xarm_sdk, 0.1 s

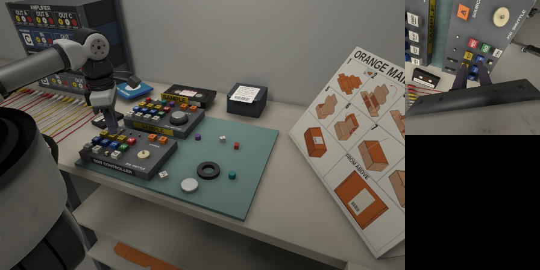R 615 328 80, 0 1 -100, -76 -65 0, 24. Base. Camera 227 -218 470, 69 45 -57, 52 -85 -4
arm.set_servo_cartesian([615.0, 328.1, 80.1, -179.7, 0.2, -49.1])
arm.set_gripper_position(184)
base.move(0.0, 0.0, 0.0)

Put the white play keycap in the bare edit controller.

arm.set_servo_cartesian([609.6, 285.3, 81.1, -179.7, 0.2, -25.1])
base.move(0.1, 0.0, 0.0)
